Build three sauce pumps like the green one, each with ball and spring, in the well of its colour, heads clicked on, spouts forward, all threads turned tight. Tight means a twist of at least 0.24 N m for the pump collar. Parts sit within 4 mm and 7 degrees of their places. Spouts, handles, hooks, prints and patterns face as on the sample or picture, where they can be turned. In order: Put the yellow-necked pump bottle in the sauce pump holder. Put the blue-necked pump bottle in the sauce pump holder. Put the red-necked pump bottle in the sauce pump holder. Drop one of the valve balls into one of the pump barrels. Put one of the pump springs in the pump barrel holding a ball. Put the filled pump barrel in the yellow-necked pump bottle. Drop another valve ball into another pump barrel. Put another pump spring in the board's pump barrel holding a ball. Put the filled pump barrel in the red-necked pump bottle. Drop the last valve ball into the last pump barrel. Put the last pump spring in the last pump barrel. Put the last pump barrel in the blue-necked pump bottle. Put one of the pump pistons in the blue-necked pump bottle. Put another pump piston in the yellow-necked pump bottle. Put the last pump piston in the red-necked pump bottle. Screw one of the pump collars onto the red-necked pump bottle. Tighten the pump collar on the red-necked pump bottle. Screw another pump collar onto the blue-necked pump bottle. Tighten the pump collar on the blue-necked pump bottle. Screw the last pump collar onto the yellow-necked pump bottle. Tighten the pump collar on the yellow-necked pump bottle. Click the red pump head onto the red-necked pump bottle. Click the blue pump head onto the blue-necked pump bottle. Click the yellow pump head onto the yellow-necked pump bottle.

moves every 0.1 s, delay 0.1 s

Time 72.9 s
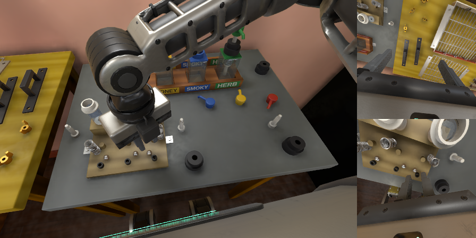C556 R482589290500600500578500562022e546515319 L391529305500600500402500480110e385486234 E489556

R499515499
R500507500
hold
hold
hold
R500507501
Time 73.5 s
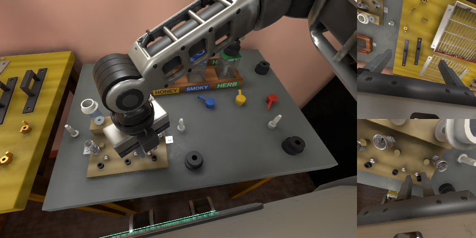C556 R482594290500600500578500562022e544517319 L391529305500600500402500480110e385486234 E489556

R500514501
R500514500
R501510500
R501505500
hold
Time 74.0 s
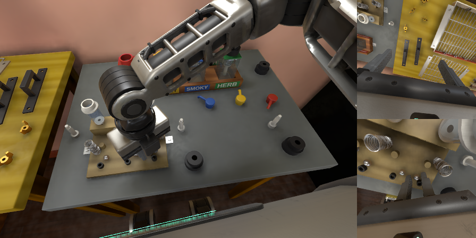C556 R482599290500600500578500562022e544520319 L391529305500600500402500480110e385486234 E489556

hold
R500500500500500500487
hold
R500500500500500500496
hold
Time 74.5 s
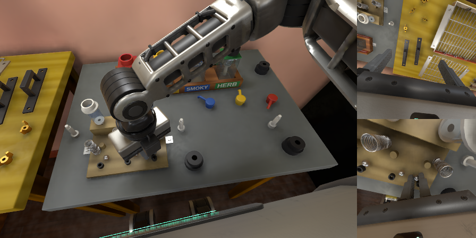C556 R482599290500600500578500562012e544520319 L391529305500600500402500480110e385486234 E489556

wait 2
R500489500
R500475500
R500461502500501500500
R499452504500503500500
R500449511500508500500
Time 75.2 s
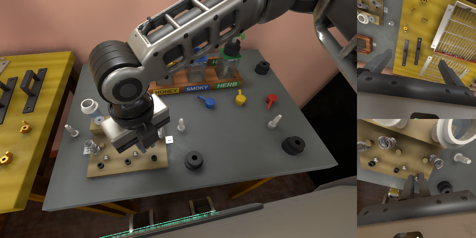C556 R482587290500600500579500562012e546515319 L391529305500600500402500480110e385486234 E489556

R500452519500512499500e512474495
R499463525500516499500e511478495
R499475528500518500500
R499486530500519500500
R499493529500518500500
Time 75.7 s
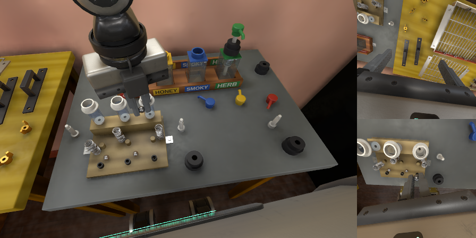C556 R482566304500600500594500535012e552504317 L391529305500600500402500480110e385486234 E489556

R499499525500516500500
R500503521500513500500
R500506514501509500500
R500506508501505500500
hold
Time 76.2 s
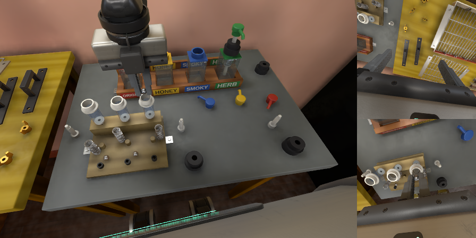C556 R482568313500600500599500515012e553505317 L391529305500600500402500480110e385486234 E489556

R500501501
R500500500500500500500
hold
R500501500
R500504500
R500508500
R500508499
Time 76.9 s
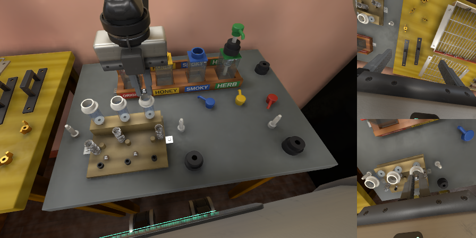C556 R482569314500600500599500515012e553506318 L391529305500600500402500480110e385486234 E489556

R500506500
R500503500
hold
hold
R500500500500500500516
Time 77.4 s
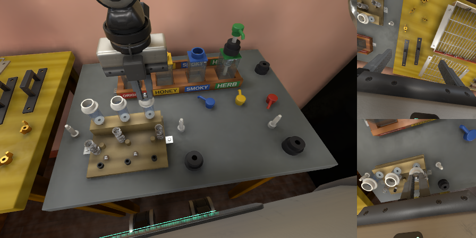C556 R482571313500600500599500515012e553507318 L391529305500600500402500480110e385486234 E489556

hold
hold
hold
hold
hold
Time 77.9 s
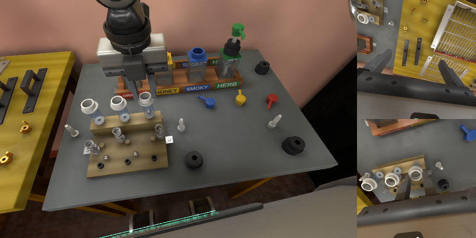C556 R482571313500600500599500515028e553507318 L391529305500600500402500480110e385486234 E489556

hold
R503492496
R506486491
R510490484
R513501479e510494498
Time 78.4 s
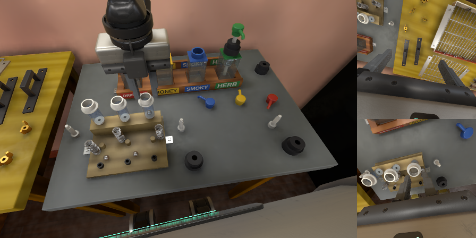C556 R484567310500600500599500515028e555505317 L391529305500600500402500480110e385486234 E489556

R512517480e507501500
R509529484
R505534491
R502531496
R501522498
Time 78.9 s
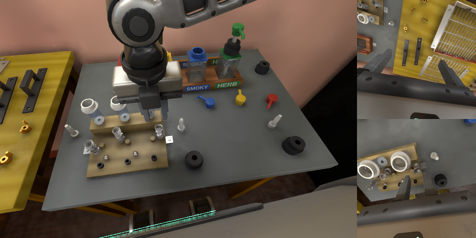C556 R488581303500600500599500515028e556509318 L391529305500600500402500480110e385486234 E489556

R500513500
R500506500
hold
R500500500
hold
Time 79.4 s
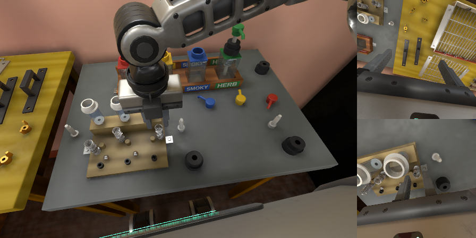C556 R488584303500600500599500515028e556511319 L391529305500600500402500480110e385486234 E489556

hold
hold
R500507500
R501514499
R501514499
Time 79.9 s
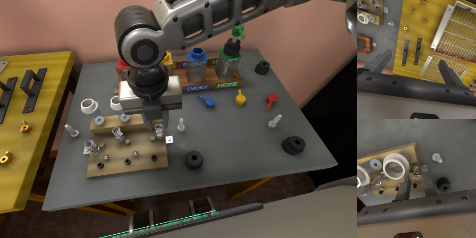C556 R488586303500600500599500515028e556512319 L391529305500600500402500480110e385486234 E489556

R500509500
R500505500
R500502500
hold
hold
R500500500500500500486
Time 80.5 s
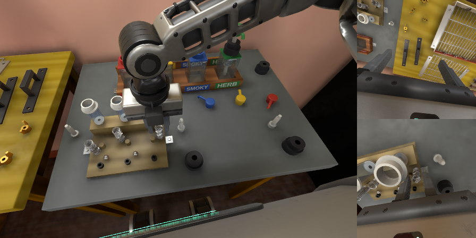C556 R488590302500600500599500515028e555514319 L391529305500600500402500480110e385486234 E489556

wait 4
R500500500500500500494
hold
hold
R500490500
R500477500e502485497
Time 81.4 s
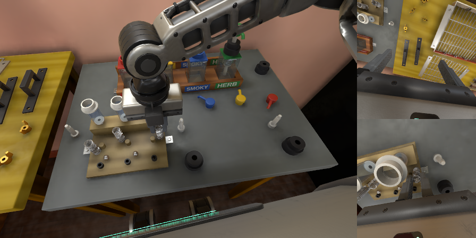C556 R488590302500600500599500515018e555514319 L391529305500600500402500480110e385486234 E489556

R500464501e505477495
R499455501
R497450502
R494450505
R491458510
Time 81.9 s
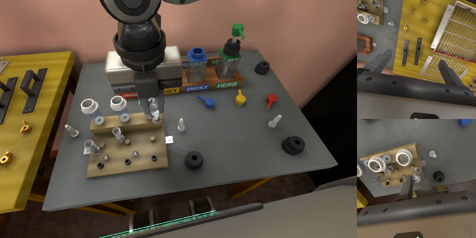C556 R487565304500600500599500515018e558502316 L391529305500600500402500480110e385486234 E489556

R488469515
R488486520
R490500522
R494508517
R497509509
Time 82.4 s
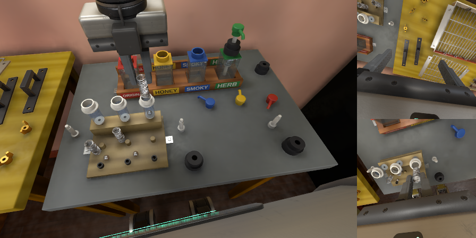C556 R482558312500600500599500515018e554500316 L391529305500600500402500480110e385486234 E489556

R499505503
R500502501
hold
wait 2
R501502499
R501505499
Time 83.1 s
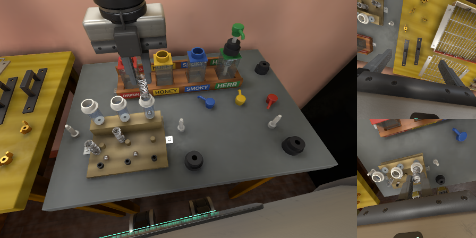C556 R482560314500600500599500515018e554502316 L391529305500600500402500480110e385486234 E489556

R500506500
R500505500
R500503500
hold
hold
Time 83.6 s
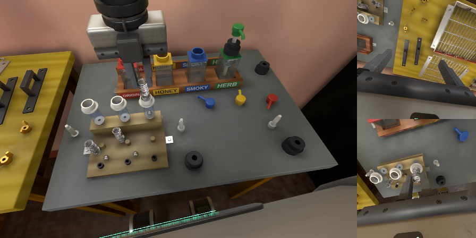C556 R482562314500600500599500515018e554503317 L391529305500600500402500480110e385486234 E489556

R500507500e500500500
R500514500e499503501
R500517500e499507502
R500517500e500509503
R500514500e499506502
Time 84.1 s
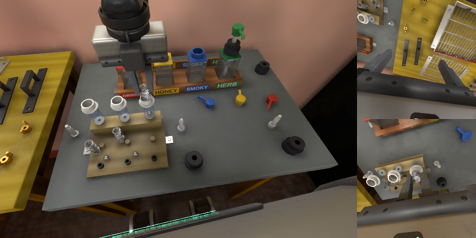C556 R482568314500600500599500515018e553506317 L391529305500600500402500480110e385486234 E489556

R500509500
R500504500
hold
hold
R500500500499500500517
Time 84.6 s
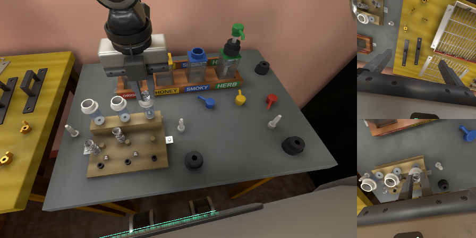C556 R482571314500600500599500515018e553507318 L391529305500600500402500480110e385486234 E489556

hold
R500500500500500500500
hold
hold
hold
R500504500
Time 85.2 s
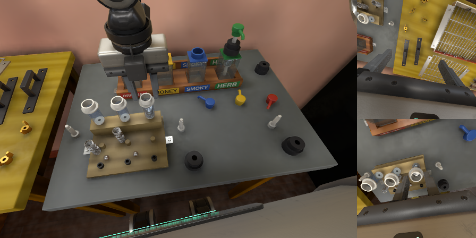C556 R482571314500600500599500515035e553507318 L391529305500600500402500480110e385486234 E489556

R499507500
R499508500
R500505500
hold
R500501500
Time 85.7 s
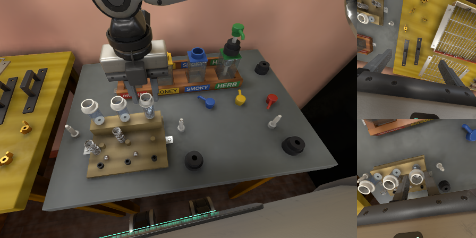C556 R482574314500600500599500515035e553508318 L391529305500600500402500480110e385486234 E489556

hold
hold
R500500500500500500487
hold
hold
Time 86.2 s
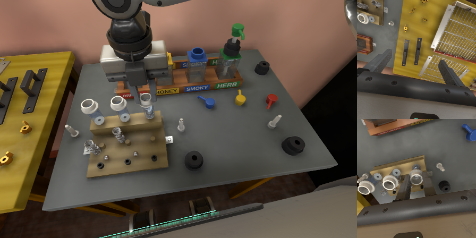C556 R482574314500600500599500515026e553508318 L391529305500600500402500480110e385486234 E489556

hold
R500500500500500500494
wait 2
R500489500
R500476501
R501462503
R502455507
R503453517e504478492
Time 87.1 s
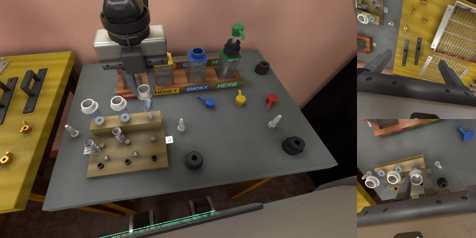C556 R482565314500600499599500515026e554505317 L391529305500600500402500480110e385486234 E489556

R505457527
R507463537
R508469543
R509477547
R509483549
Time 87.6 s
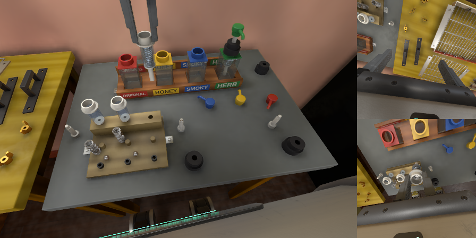C556 R485544330500600499599500515026e554497314 L391529305500600500402500480110e385486234 E489556

R509492547
R508502542
R505516529e494508502
R503526516
R501531506
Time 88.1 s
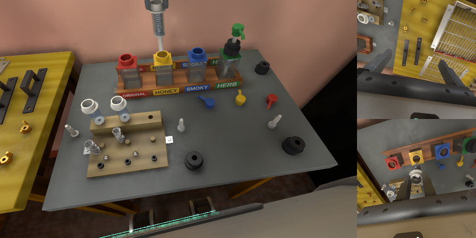C556 R489543353500600499599500515026e549501316 L391529305500600500402500480110e385486234 E489556

R500529502
R500522500
R500514500
R500507499
hold
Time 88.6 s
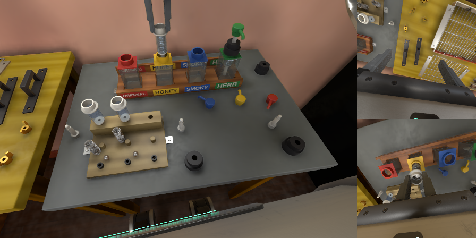C556 R489555354500600500599500515026e551506317 L391529305500600500402500480110e385486234 E489556

R500500500
hold
hold
R500502500
R500504500
R500505500
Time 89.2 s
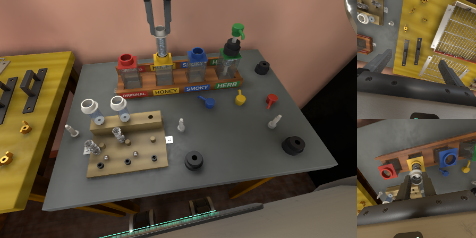C556 R489556354500600500599500515026e551507318 L391529305500600500402500480110e385486234 E489556

R500505500
R500506500
R500506500
R500505500
R500505500
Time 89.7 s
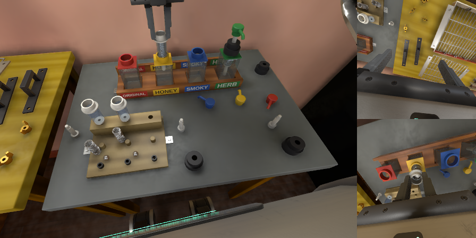C556 R489559354500600500599500515026e551508318 L391529305500600500402500480110e385486234 E489556

R500505500
R500505500
R500503500
hold
hold
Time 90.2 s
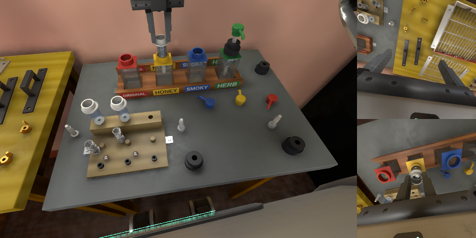C556 R489561354500600500599500515026e552509318 L391529305500600500402500480110e385486234 E489556

R500507500
R500514500
R500517500e501505501
R500516500e501504501
R500513500
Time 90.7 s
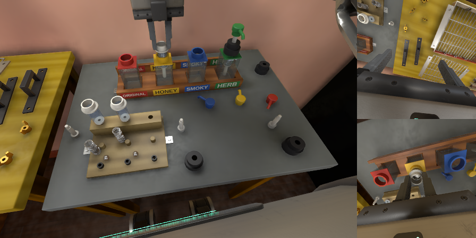C556 R489568354500600500599500515026e552512319 L391529305500600500402500480110e385486234 E489556

R500509500
R500504500
hold
hold
R500500500500500500510
R500500500500500500509
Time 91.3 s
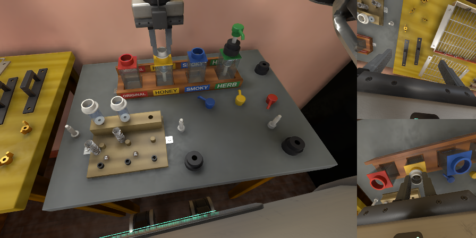C556 R489570354500600500599500515026e552513319 L391529305500600500402500480110e385486234 E489556

hold
hold
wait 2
R500489499
R500478497500501500500
R501477486500503500500
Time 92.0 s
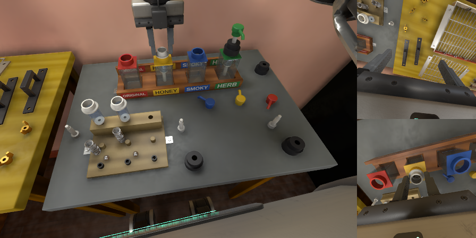C556 R489567353500600500599500515035e552511319 L391529305500600500402500480110e385486234 E489556

R503484473500504500500
R502495459500506500500e517489497
R500506450500508500500e516491497
R497515447499509500500e511496498
R495520448499509500500
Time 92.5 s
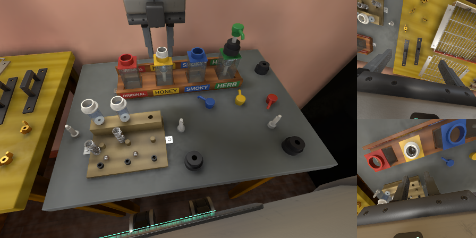C556 R489564334500600500600500504035e560506317 L391529305500600500402500480110e385486234 E489556

R491524450499509500500
R488525451500509500500
R485527453500509500500
R482528455499509500500
R480530458499508500500e467507500
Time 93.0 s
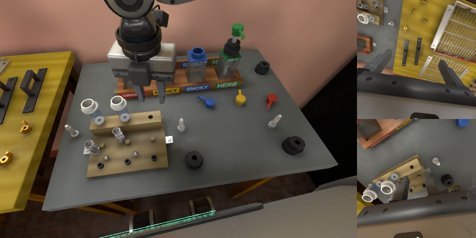C556 R484577308500600500599500487035e552509318 L391529305500600500402500480110e385486234 E489556

R479530461500507500500
R481528467500506500500
R485524475500505501500
R490518485500503501500
R495512493
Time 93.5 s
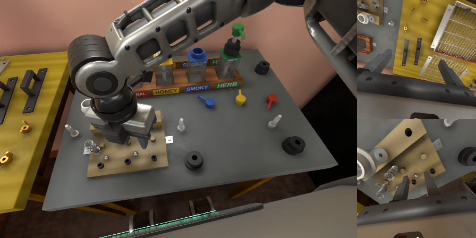C556 R474591290500600500597500476035e537514317 L391529305500600500402500480110e385486234 E489556

R498506498500501500500
hold
hold
hold
R500507500500500500487
